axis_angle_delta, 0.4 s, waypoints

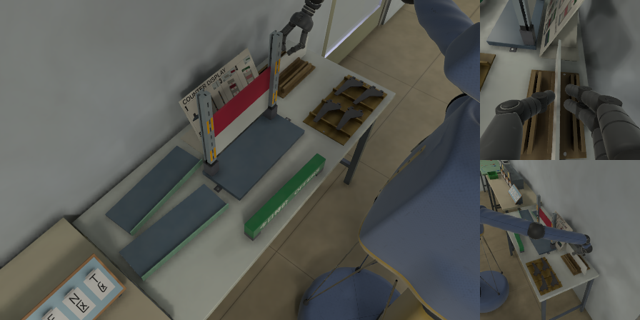R 928 -552 151, 8 62 -78, 100 -2 9, 17, tips 0 -20 177, 15 19 178, -15 19 178. Base. Camera 88 741 1399, 38 -43 -81, -76 -65 -1

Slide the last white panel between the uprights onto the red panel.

position: 0.1 -0.4 -4.1; rotation: -0.12 -0.88 0.45 0.8; gripper: 1.6; thumb: 0.0 0.0 0.0; index: 0.0 0.0 0.0; middle: 0.0 0.0 0.0
base: 0.0 0.0 0.0
